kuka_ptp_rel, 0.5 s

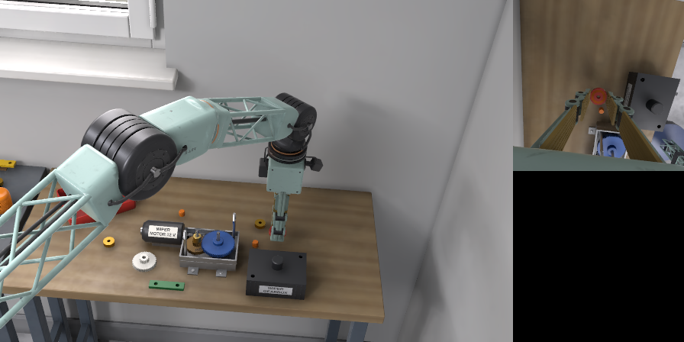R joints 38 68 47 0 66 52, 870 -644 61, -1 1 -100, -100 0 1, 41. Torso joints 143. Camera -290 -601 1237, 76 1 -65, 6 -100 5

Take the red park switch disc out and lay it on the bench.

PTP_REL {A1 0.25, A2 2.37, A3 -1.84, A4 0.24, A5 -0.62, A6 -0.35}
GRIP(60.0)
